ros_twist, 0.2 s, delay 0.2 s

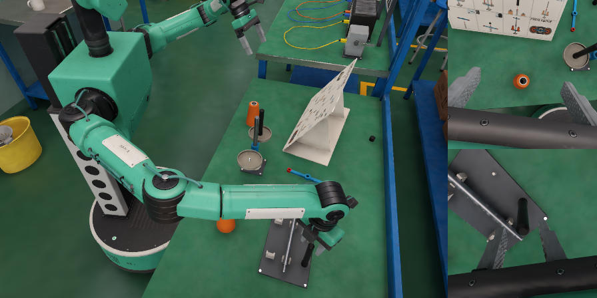R 758 -451 137, -1 0 -100, 70 -71 -1, 42. L 562 247 372, 47 -21 -86, -42 -91 -1, 108. Base. Camera 580 -874 921, -10 70 -71, 99 12 -2

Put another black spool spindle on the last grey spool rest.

right_twist: {linear: {x: 0.002, y: 0.001, z: -0.042}, angular: {x: 0.01, y: -0.01, z: 0.00}}
right_gripper: {position: 0.042}
left_twist: {linear: {x: 0.000, y: 0.000, z: 0.000}, angular: {x: 0.00, y: 0.00, z: 0.00}}
left_gripper: {position: 0.108}
cmd_vel: {linear: {x: 0.000, y: 0.000}, angular: {z: 0.00}}
